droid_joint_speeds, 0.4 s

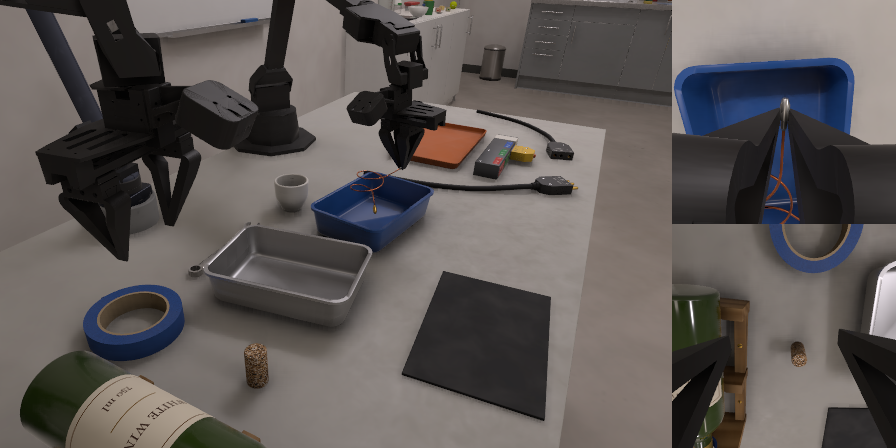R joints 43 -12 112 0 80 44, 275 -271 179, 1 0 -100, 2 100 0, 66. L joints 39 22 84 -5 72 -76, 433 193 96, 8 4 -100, 90 -43 5, 5. Camera 551 -587 403, -25 84 -48, 95 30 2

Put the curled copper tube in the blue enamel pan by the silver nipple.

[0.00, 0.00, 0.00, 0.00, 0.00, 0.00, 0.00, 0.00, 0.00, 0.08, 0.00, -0.09, 0.00, 1.00]
